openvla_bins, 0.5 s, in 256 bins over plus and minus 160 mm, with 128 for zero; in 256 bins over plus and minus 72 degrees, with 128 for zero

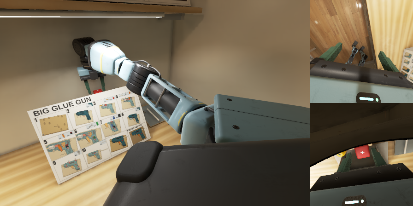R -298 -68 661, -4 81 59, 84 -29 45, 58. L -405 295 -59, 0 83 56, -8 -55 83, 110. Base. Head -70 34. Camera 543, 0 -83 -55

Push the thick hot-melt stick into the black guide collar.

186 104 143 128 128 128 134 128 128 128 128 128 128 255 128 128 128 128 128
